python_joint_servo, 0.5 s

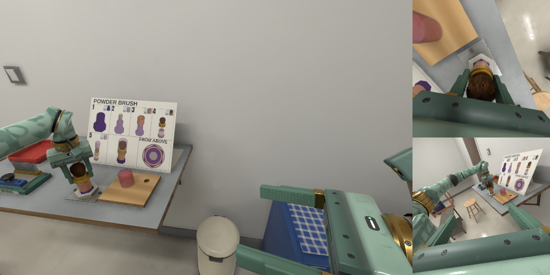R joints 55 32 -33 144 -122 69 -4, 343 13 1141, 12 97 -21, 98 -15 -14, 110. L joints 94 73 -85 65 -126 108 -165, 482 600 929, -1 0 -100, -84 54 1, 48. Torso joints 278. Base. Camera 177 30 1341, 83 29 -48, 33 -94 0
right.servo_j([0.958, 0.552, -0.578, 2.509, -2.126, 1.200, -0.069])
right.gripper.move(0.110)
left.servo_j([1.636, 1.268, -1.486, 1.128, -2.193, 1.877, -2.883])
left.gripper.move(0.048)
torso.move(0.278)
base.move(0.000, 0.000, 0.000)

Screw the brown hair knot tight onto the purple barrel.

left.servo_j([1.638, 1.267, -1.488, 1.130, -2.202, 1.880, -2.876])
left.gripper.move(0.062)
